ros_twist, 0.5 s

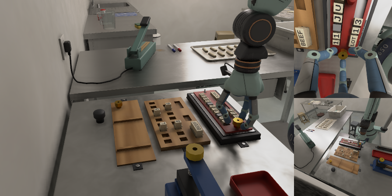R 274 -13 51, -1 0 -100, -96 29 1, 34, tips 0 -25 147, 21 13 147, -22 12 147. Base. Camera 560 527 420, -6 -89 -46, -100 8 -3

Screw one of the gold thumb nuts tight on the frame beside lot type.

twist: {linear: {x: 0.000, y: 0.000, z: 0.000}, angular: {x: 0.00, y: 0.00, z: -0.56}}
gripper: {position: 0.008}
thumb: {thumb_x: 0.000, thumb_y: 0.016, thumb_z: -0.002}
index: {index_x: -0.012, index_y: -0.007, index_z: -0.004}
middle: {middle_x: 0.017, middle_y: -0.008, middle_z: -0.004}
cmd_vel: {linear: {x: 0.000, y: 0.000}, angular: {z: 0.000}}
